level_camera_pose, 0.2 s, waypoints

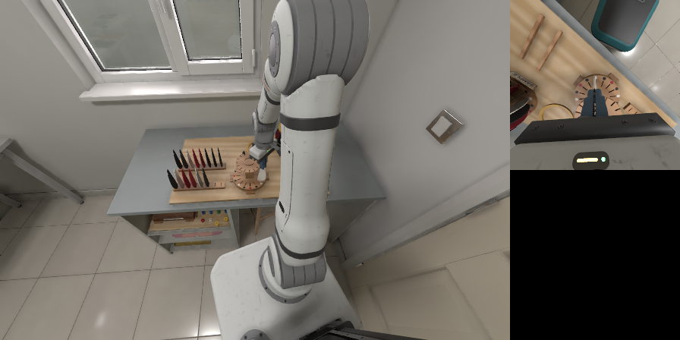R 34 587 488, 2 100 -2, -66 0 -75, 2. Base. Head -20 52. Camera 760, 0 78 62, 100 0 0
R508647372502600498434500425002 B500500500 E500500

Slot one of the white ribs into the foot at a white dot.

R507650373502600498434500425000
